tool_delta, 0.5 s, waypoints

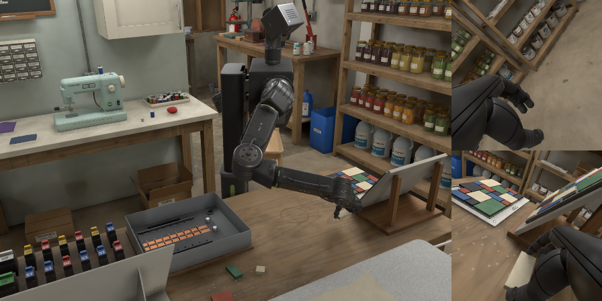R 382 768 1178, -12 94 32, 86 -6 51, 35, tips 12 7 105, 13 71 105, 5 38 53, -9 35 47, -18 36 43. L 281 710 2076, 0 100 0, -99 0 -11, 32, tips 13 -17 104, 20 -61 105, 5 -62 105, -9 -34 55, -18 -33 50. Base. Camera 837, -1 41 91, 100 3 0

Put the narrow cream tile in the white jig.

R671589588496501499485t501514499i501487499m500500500r500500500l500500500 L500500500500500500499t500500500i500500500m500500500l500500500 B500500500
